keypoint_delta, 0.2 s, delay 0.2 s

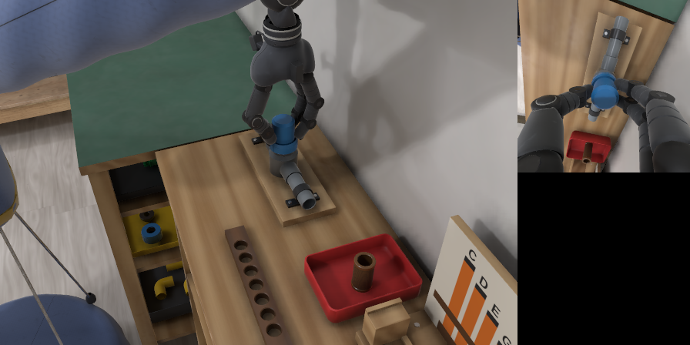R 24 576 777, 0 100 1, 85 -1 52, 31, tips 0 -27 176, 15 26 178, -15 25 178. Camera 1466, -2 66 75, 100 3 0

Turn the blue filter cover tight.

R501500500505500481492501517t500496501i500503500m500505500
